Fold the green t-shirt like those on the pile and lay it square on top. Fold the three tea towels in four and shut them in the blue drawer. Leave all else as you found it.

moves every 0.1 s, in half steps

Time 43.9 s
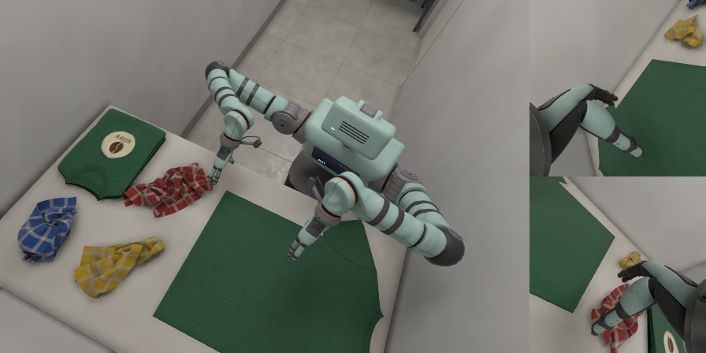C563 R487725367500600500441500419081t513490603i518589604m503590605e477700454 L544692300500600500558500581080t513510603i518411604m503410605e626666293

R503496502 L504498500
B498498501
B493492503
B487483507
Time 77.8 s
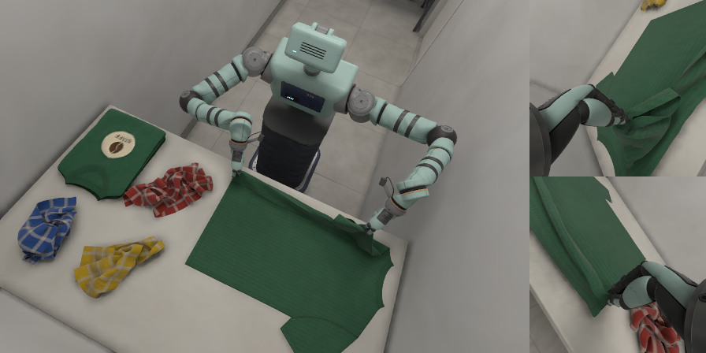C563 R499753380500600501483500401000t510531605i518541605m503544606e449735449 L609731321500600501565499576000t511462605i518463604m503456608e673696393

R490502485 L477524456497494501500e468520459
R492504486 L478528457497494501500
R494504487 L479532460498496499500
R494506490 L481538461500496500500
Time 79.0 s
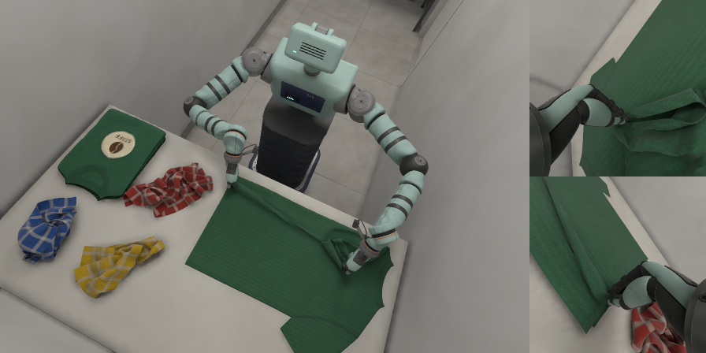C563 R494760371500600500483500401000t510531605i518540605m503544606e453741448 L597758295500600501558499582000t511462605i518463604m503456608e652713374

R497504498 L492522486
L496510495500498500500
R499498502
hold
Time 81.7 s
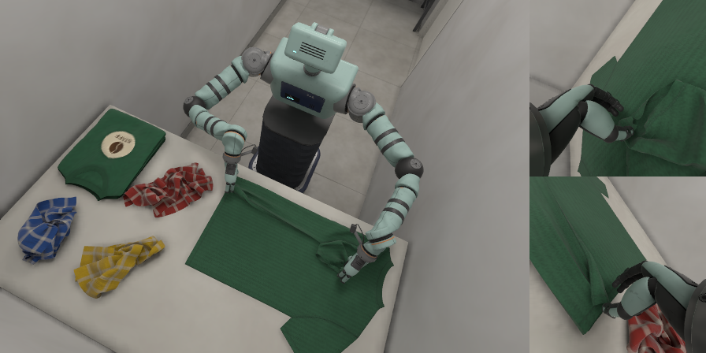C563 R494757370500600500483500401031t513517604i518561605m503561605e453740447 L595757292500600500557500582030t513482604i518439605m503439605e649714373

R497460498 L497458498
R497460498 L497458498
R497464498 L497464498e483484493
R498474499 L498476499
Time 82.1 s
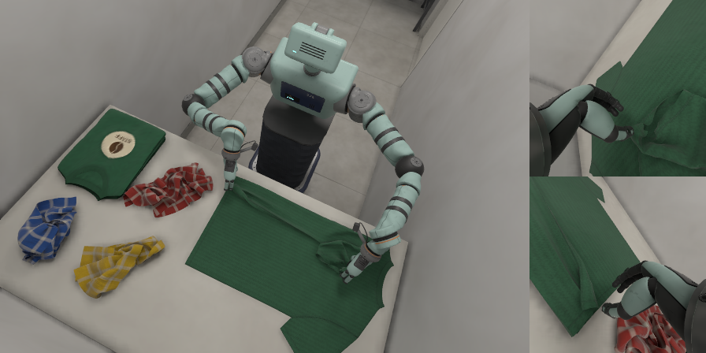C563 R493749369500600500483500401031t513517604i518561605m503561605e452734445 L595750291500600500557500582030t513482604i518439605m503439605e648710372

R500484500 L499484502
hold
hold
hold
Re495486501
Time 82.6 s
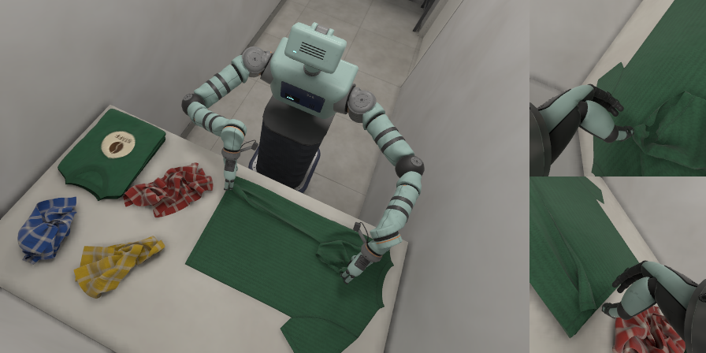C563 R493748368500600500483500401031t513517604i518561605m503561605e452733444 L595749290500600500557500582030t513482604i518439605m503439605e647709372

Re483454506
Re479434509
Re482428511
Re488428509
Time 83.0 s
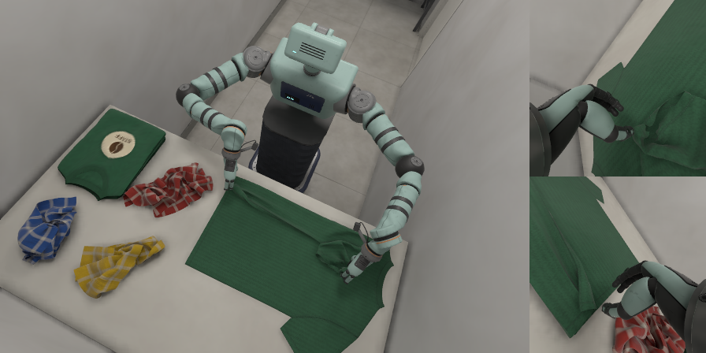C563 R493749368499600500483500401031t513517604i518561605m503561605e448720446 L595749290500600500557500582030t513482604i518439605m503439605e647709372

Re493434508
hold
hold
hold
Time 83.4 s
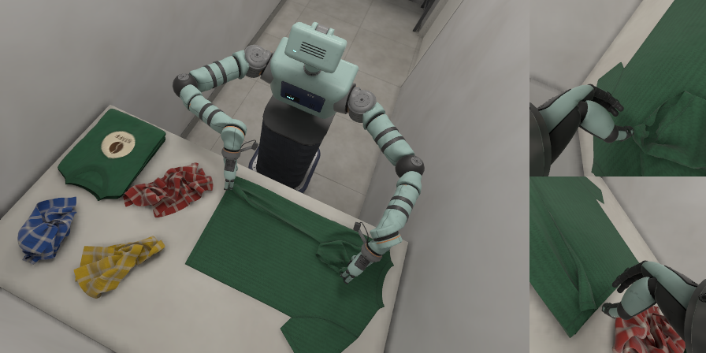C563 R493748368500600500483500401031t513517604i518561605m503561605e447711447 L595749290500600500557500582030t513482604i518439605m503439605e647709372

hold
hold
B501500500
B507500500
L499496502 B517500500
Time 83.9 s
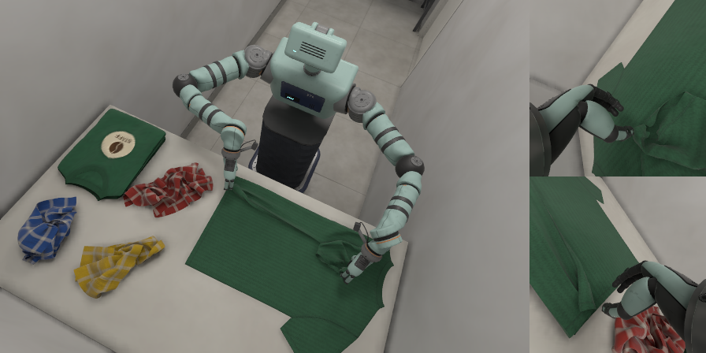C563 R493748368500600500483500401031t513517604i518561605m503561605e447711446 L595748290500600500557500582030t513482604i518439605m503439605e647709371

B528500499
B537500499
B545499500
B550499500
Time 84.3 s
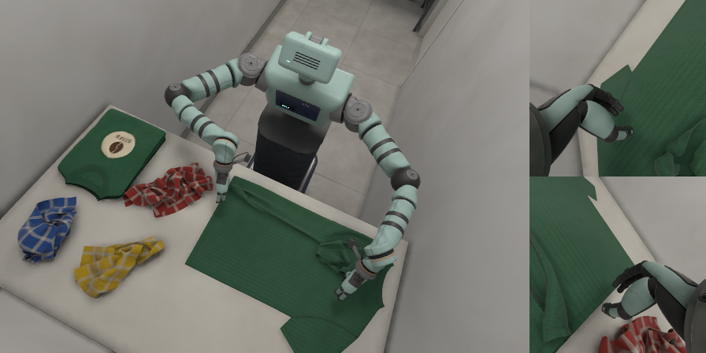C563 R486749353500600500483500401031t513517604i518561605m503561605e440712432 L587749275500600500557500582030t513482604i518439605m503439605e639710356

B554500499
B555500499
B554499499
B552499499
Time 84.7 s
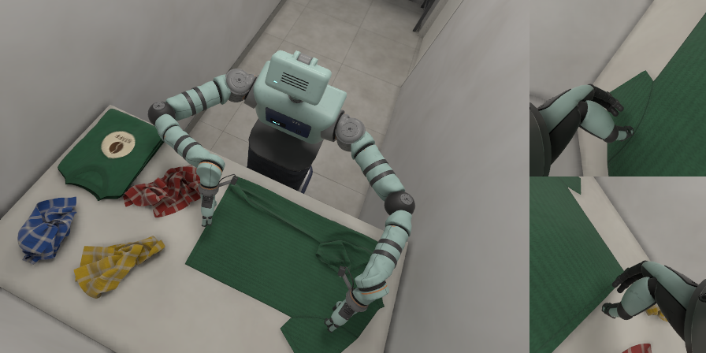C563 R475749332500600500483500401031t513517604i518561605m503561605e430711411 L577749253500600500557500582030t513482604i518439605m503439605e629709335

B547500499
B539500499
B530500500
B520500500
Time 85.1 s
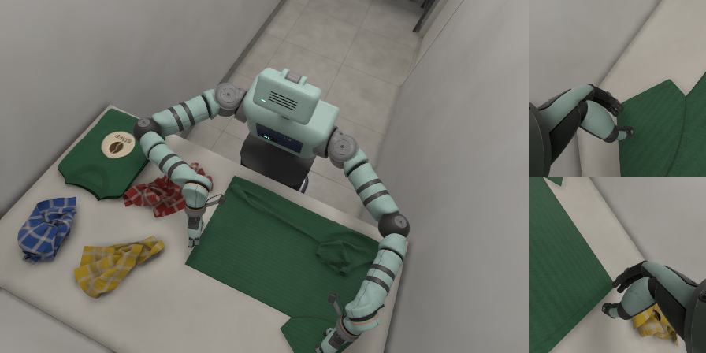C563 R467749315500600500483500402031t513517604i518561605m503561605e422711395 L568749237500600500557499582030t513482604i518439605m503439605e622709319

B510500500
hold
hold
hold
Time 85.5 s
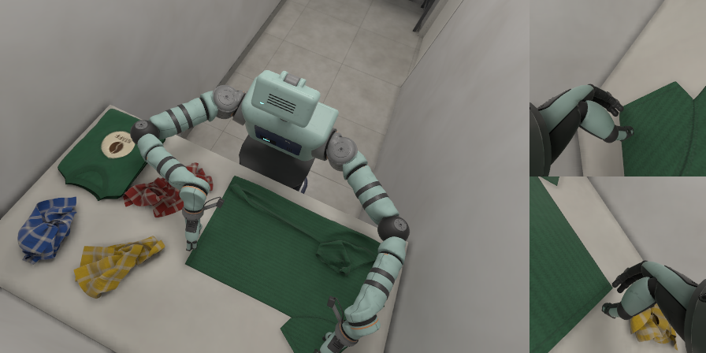C563 R467748314500600500483500401031t513517604i518561605m503561605e421711393 L568748235500600500557500582030t513482604i518439605m503439605e621709316

hold
hold
hold
hold
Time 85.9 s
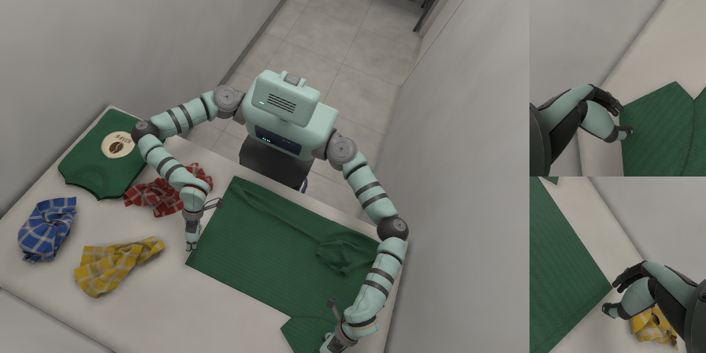C563 R466749313500600500483500402031t513517604i518561605m503561605e421711393 L568749235500600500557500582030t513482604i518439605m503439605e621709316

R498498496500508500500 L498496492500494500500
R493502484500516500500 L495502476500488500500
R490510473500522500500 L492510465500482500500
R488518468498526499500 L491516460498478499500
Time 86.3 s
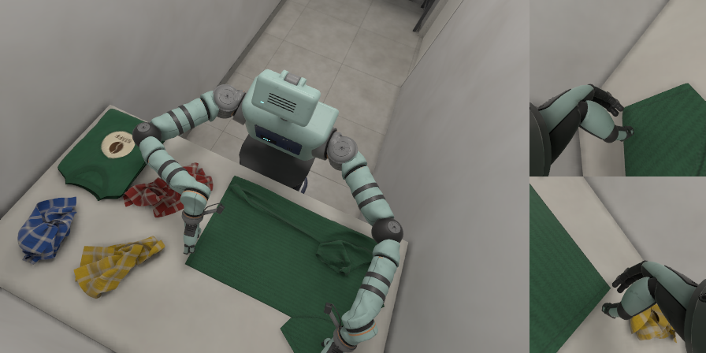C563 R465750310500600501472501404031t513517604i518561605m503561605e423711390 L567750230500600501550499586030t513482604i518439605m503439605e615710314

R487522467498528499500 L491518460498476499500
R486524471499530502500 L489522463498478499500
R486528471499530502500 L485528466497482501500
R486532471498526499500 L486532469497488501500
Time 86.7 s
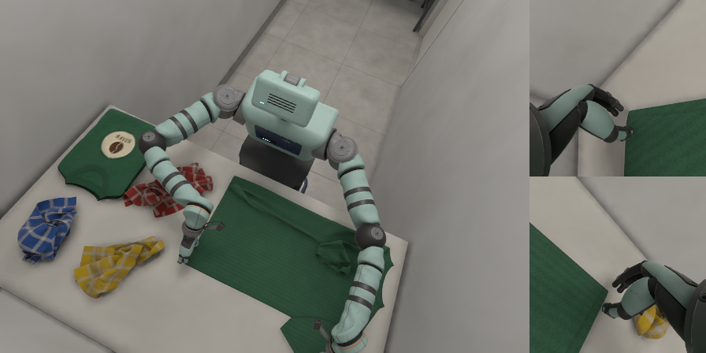C563 R462756302500600500452500412031t513517604i518561605m503561605e428714384 L564756221499600501536500593030t513482604i518439605m503439605e601713310

R489528480498518499500 L489526480498494499500
R493520489499510502500 L493518492
R498508496499506502500 L497506501
hold
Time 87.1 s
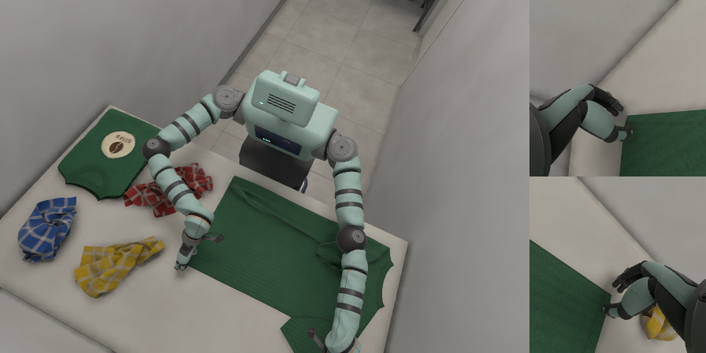C563 R460761299500600500443500418031t513517604i518561605m503561605e431716381 L562761216500600500534500594030t513482604i518439605m503439605e589716310

hold
hold
L499498509
hold
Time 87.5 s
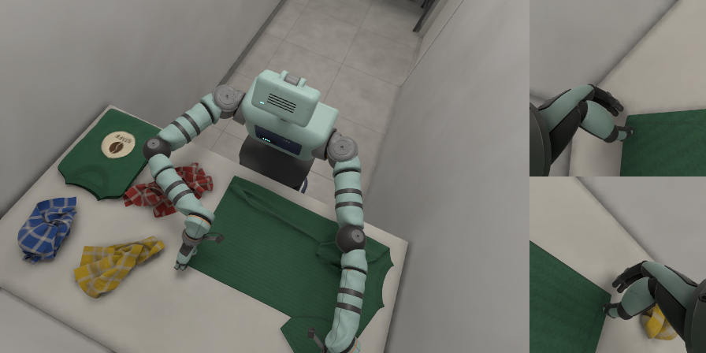C563 R461761299500600500443500418031t513517604i518561605m503561605e431716381 L562761216500600500534500594030t513482604i518439605m503439605e589716310

R499502502 L501500510
R499508502 L501508510
R501514503 L501516510
R501518503 L501516510
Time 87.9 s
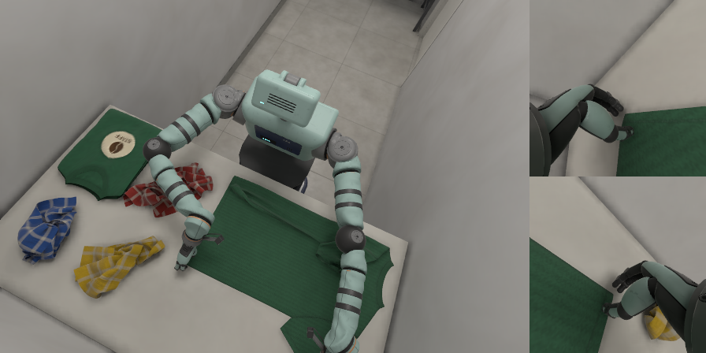C563 R461764298500600500443500418031t513517604i518561605m503561605e431718381 L562764217500600500534500594030t513482604i518439605m503439605e589717310

R499512502 L499510509
R499504502
hold
R501498503t500501500 L501498510
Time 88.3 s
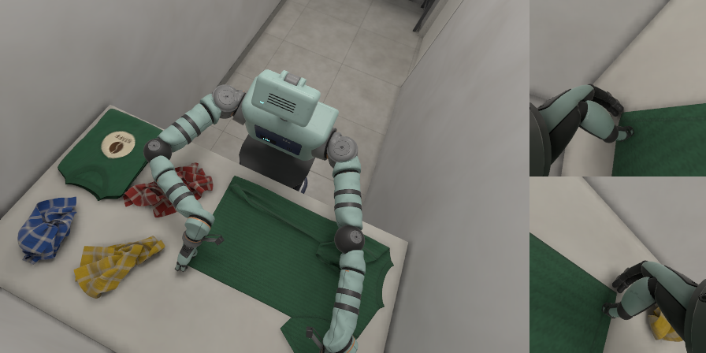C563 R460766298500600500443500418031t513517604i518561605m503561605e432719381 L562766217500600500534500594030t513482604i518439605m503439605e589718310

hold
hold
Rt500501501i500499501 Lt499500500
Rt500504500i500497500m500496500 Lt500496500i500505500m500505500
Ri500496500
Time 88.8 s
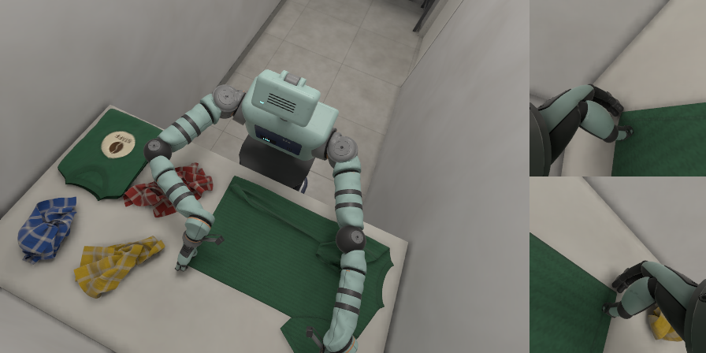C563 R461766298500600500443500418029t512518605i518560605m503560605e432719381 L562766217500600500534500594028t513481604i518440605m503440605e590718310

Rt500505500i500495500m500496500 L500498507i500505500m500505500
Rt500505500m500495500 Lt500496500i500506500m500505500
Ri500496500 Li500505500m500505500
Rt500505500i500495500m500495500 Lt500496500i500506500m500505500
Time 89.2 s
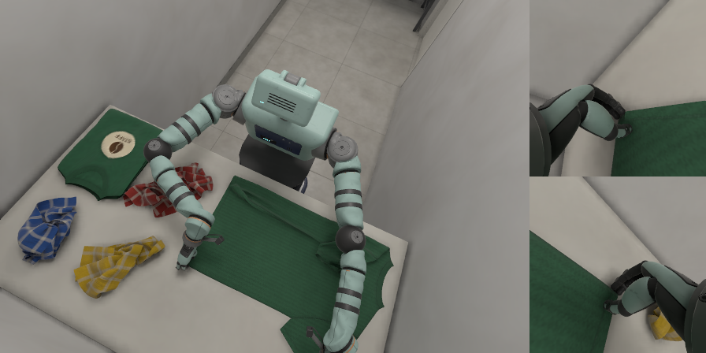C563 R461766298500600500443500418019t513523605i518555605m503554605e432719381 L563766217500600500534500594018t513478604i518447606m504447605e589718310

Ri500495500m500495500 Lt500496500i500506500m500505500
Rt500505500i500495500m500495500 Lt500496500i500506500m500505500
Rt500506500i500495500m500495500 Lt500495500i500506500m500505500
Rt500506500i500495500m500495500 Lt500495500i500506500m500505500
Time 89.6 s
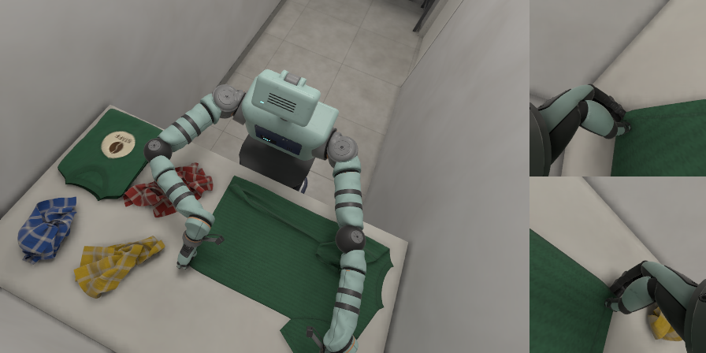C563 R461765299500600500443500418010t512527605i518550605m503549605e432719381 L563766217500600500534500594008t513474605i518454606m504453606e589718310

Rt500506500i500495500m500495500 Lt500495500i500507499m500506500
Rt500507499i500494500m500495500 Lt500494500i500507498m500506500
Rt500508499i500494499m500495500 Lt500494500m500506500
Rt500508499i500493498m500494499
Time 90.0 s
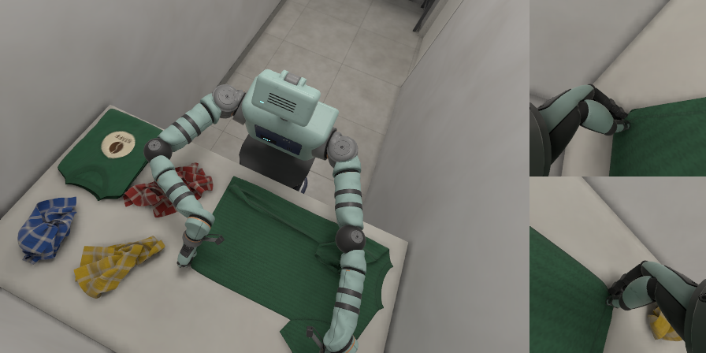C563 R461765298500600500443500418002t512530606i518545606m503544606e432719380 L563765217500600500534500594000t512471605i518459605m503458606e589718310

Rt500503499i500494498m500494499 Lt502483494i498511495m501507496
Rt502519493i499489495m501493496 Lt504469485i496520489m501512493
Rt504533484i497480490m502489493 Lt506460476i495527483m501515490
Rt506542475i496474485m502485491 Li496527483
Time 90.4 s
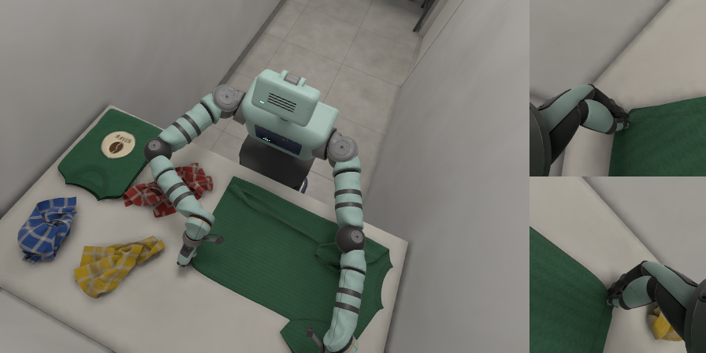C563 R461765298500600500443500418000t512530606i519543605m501543606e432719380 L563765217500600500534500594000t513470605i518459605m504461605e589718310

hold
Rm503485491
hold
Lm501507495
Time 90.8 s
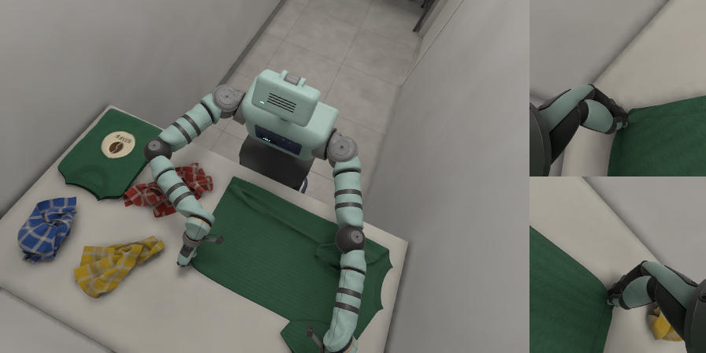C563 R461765298500600500443500418000t512530606i518542605m504543607e432719380 L563766217500600500534500594000t512467604i518459605m504468601e589718310

hold
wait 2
R500492504500498500500 L502480513
R502484508 L505458519
R505474512 L510440527
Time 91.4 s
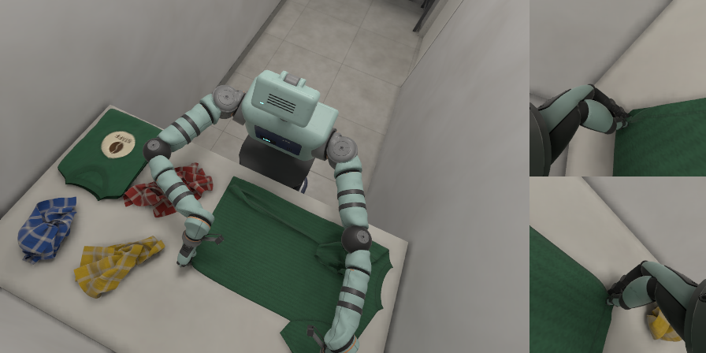C563 R461764299500600500444500417000t512530606i518542605m504543607e431718381 L563762218500600500534500594000t512467604i519459605m504468601e596716310

R505468515500498500500 L512428535
R504466516 L515426539e551462511
R506468517500498500500 L515430541
R506472517 L517432542
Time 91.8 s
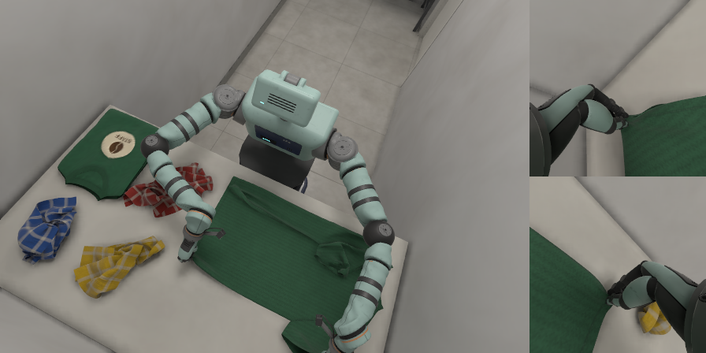C563 R462758302500600500445500417000t512530606i518542605m504543607e430714382 L566747225500600499534501594000t512467604i519459605m504468601e610708312

R506472517500498500500 L518434545
R509474521 L519438548
R509476524500498500500 L521442551502502501500
R508478526500496500500 L524446555502506501500
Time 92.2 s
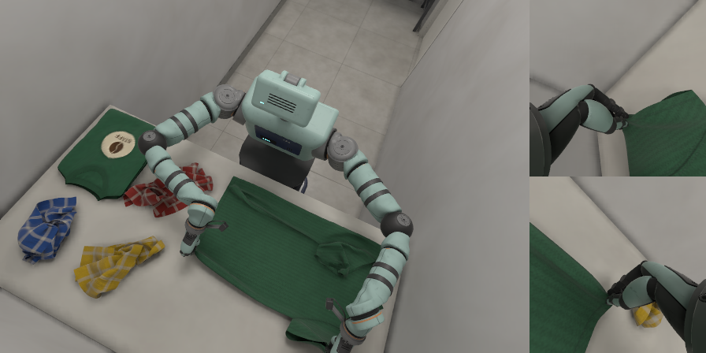C563 R464753306500600500446500416000t512530606i518542605m504543607e428711384 L571735235500600499534501594000t512467604i519459605m504468601e622702317

R510478527500496500500 L524448558500510500500
R510480527501496498500 L525452561500510500500
R510482527501496498500 L525456561503510499500
R512484528500496500500 L526460563503510499500
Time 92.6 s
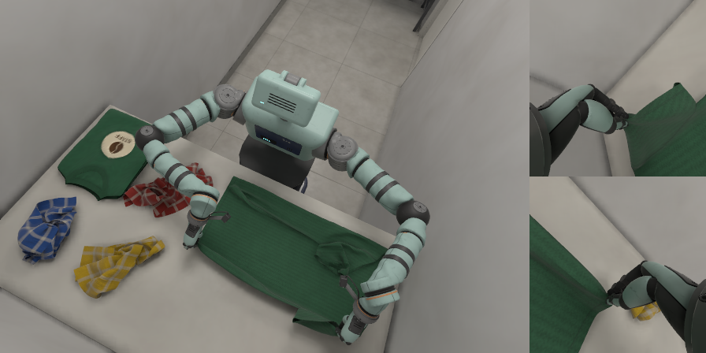C563 R466749311500600500449500414000t512530606i518542605m504543607e426708386 L577725248500600499541501591000t512467604i519459605m504468601e633697325

R511484529500496500500 L526462566502510501500
R511486529500496500500 L528468567502510501500
R513490530500496500500 L530476568502510501500t506464478
R512494532500496500500 L529486570502512501500
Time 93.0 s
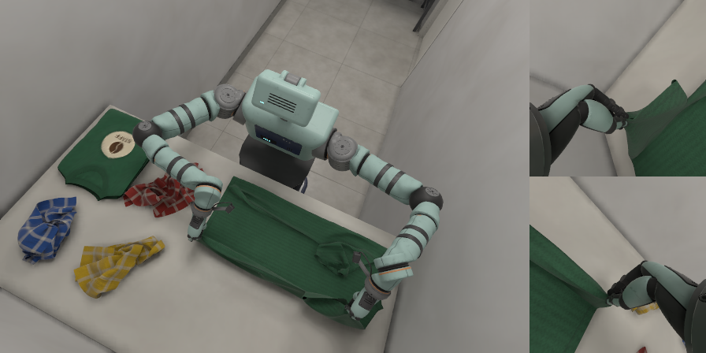C563 R469746317500600499451499413000t512530606i518542605m504543607e425706389 L583719262500600499547500588000t512466604i519459605m504468601e644693336

R512498532500496500500 L529494570500512500500
R512502532501496498500 L530506568500512500500i495527483
R512504532503496499500 L530516568502510501500
R513508530502496501500 L528526567502510501500
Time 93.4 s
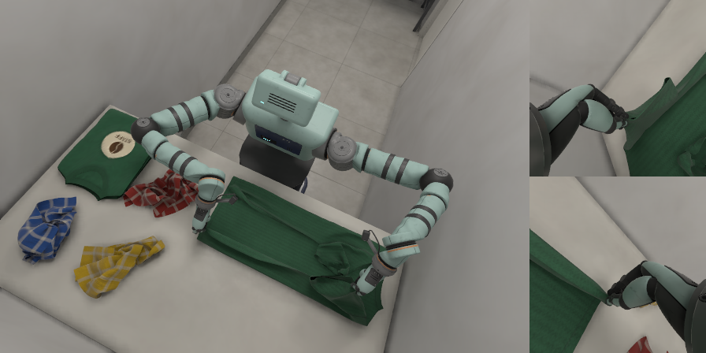C563 R472747324500600500454500411000t512530606i518542605m504543607e423705391 L590721277500600499554501584000t512466604i519459605m504468602e653689350

R512510528500496500500 L528530563502512501500e525490561
R510510527500496500500 L526534559502510501500
R510512527500496500500 L524538558501510498500
R510514527500496500500 L524540558501510498500
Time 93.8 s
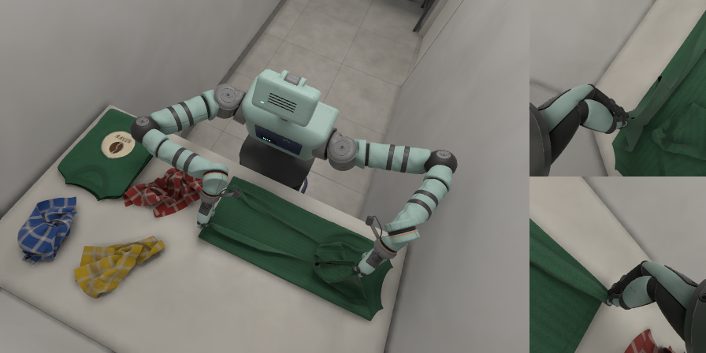C563 R475750329500600500457500410000t512530606i518542605m504543607e422706392 L596730290500600499561500580000t512466604i519459605m504468602e658686365

R508514526501496498500 L524542558502510501500
R509514524 L522546554502510501500
R509518521 L522548550500508500500
R507520520 L521554547500506500500e507506536
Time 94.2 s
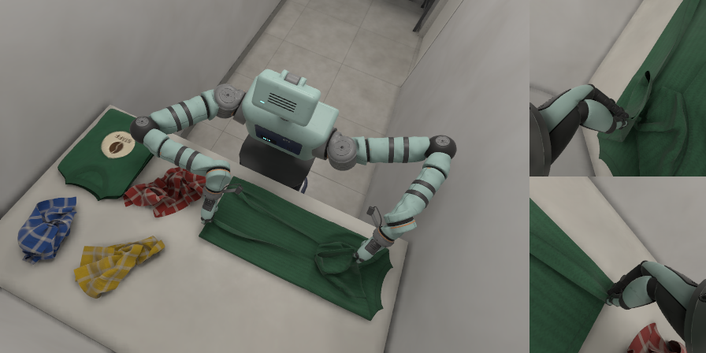C563 R477754334500600500458500409000t512530606i518542605m504543607e421707393 L601741302500600499566501575000t512466604i519459605m504467602e660685378

R508520518 L518556545501506498500e506508526
R506520517 L516558540501506498500e502506520
R504522516 L516558537502506501500
R503516511 L510546527
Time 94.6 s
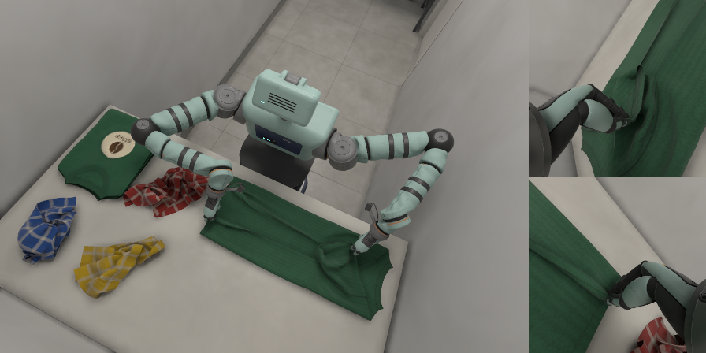C563 R478760338500600500458500409000t512530606i518542605m504543607e421710393 L605754311499600500569501572000t512466604i519459605m504467602e661687384

R503508506 L506528517501504498500
R501504505 L503512511
hold
hold
hold
